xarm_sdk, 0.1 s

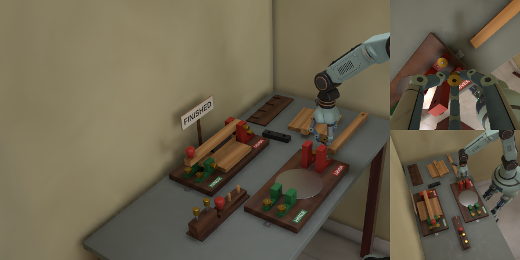R 336 -182 117, 1 -1 -100, -100 2 -1, 21, tips 0 -19 146, 16 9 146, -16 9 146. Base. Camera 142 1394 1150, 36 -77 -52, -93 -36 -9
arm.set_servo_cartesian([336.2, -181.8, 116.5, -179.7, -0.4, -91.2])
arm.set_gripper_position(127)
arm.move_thumb(0.0, -19.4, 146.1)
arm.move_index(16.3, 8.7, 145.8)
arm.move_middle(-15.6, 8.6, 146.1)
base.move(0.0, 0.0, 0.0)

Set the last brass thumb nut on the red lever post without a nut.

arm.set_servo_cartesian([320.7, -165.6, 101.5, -180.1, -0.1, -97.7])
arm.set_gripper_position(38)
arm.move_thumb(0.0, -7.1, 140.8)
arm.move_index(3.1, -0.1, 138.8)
arm.move_middle(-2.0, -1.2, 138.7)
base.move(0.1, -0.3, 0.0)
